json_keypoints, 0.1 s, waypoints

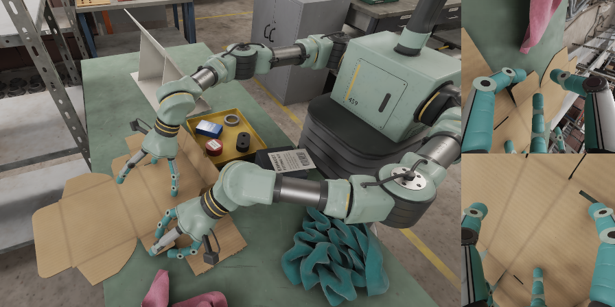R 759 -125 894, 44 3 -90, -90 -7 -44, 142, tips 0 -81 147, 70 40 147, -70 40 147. L 795 89 906, 72 -16 -68, 67 42 61, 39, tips 0 28 146, 24 -14 147, -24 -14 147. Base. Camera 809 388 1460, -36 -61 -71, -87 49 3
{"right": {"points": [706.3, -128.9, 1002.3, 831.5, -119.2, 930.1, 686.3, -130.4, 858.9], "thumb": [0.0, -81.2, 146.8], "index": [70.0, 40.5, 146.5], "middle": [-70.2, 40.4, 146.7]}, "left": {"points": [708.7, 108.1, 987.9, 814.7, 102.0, 924.5, 774.9, 76.8, 888.3], "thumb": [0.0, 27.6, 146.4], "index": [23.6, -14.1, 146.8], "middle": [-24.1, -14.1, 146.9]}, "base": [0.0, 0.0, 0.000]}

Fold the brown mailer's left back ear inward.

{"right": {"points": [706.2, -128.9, 981.9, 832.2, -120.8, 911.7, 689.1, -129.3, 838.4], "index": [70.3, 50.2, 144.8], "middle": [-71.3, 43.3, 146.7]}, "left": {"points": [711.6, 103.1, 973.3, 817.1, 100.2, 909.0, 777.5, 77.0, 872.1], "thumb": [0.0, 27.3, 146.5], "index": [23.1, -14.0, 146.4], "middle": [-24.3, -14.3, 147.0]}, "base": [0.0, 0.1, 0.001]}
